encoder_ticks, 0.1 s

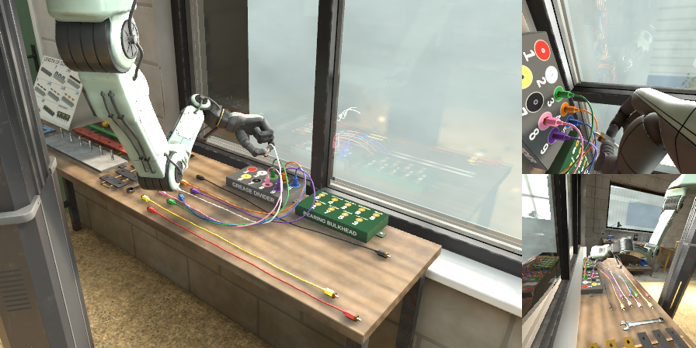R joints -68 25 81 -63 -86 10, 494 440 162, 51 -63 -59, 82 57 10, 0, tips 25 41 129, 24 67 132, 8 54 77, -14 51 69. Torso joints 686. Base. Camera 182 -883 742, 19 88 -44, 98 -21 0
1274,2328,2970,1328,1069,2158,0,25,41,129,24,67,132,8,54,77,-14,51,69,686,0,0,2048

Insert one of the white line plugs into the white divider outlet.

1241,2308,2917,1285,1246,2090,0,27,62,117,29,48,119,8,54,76,-14,52,68,686,0,0,2048
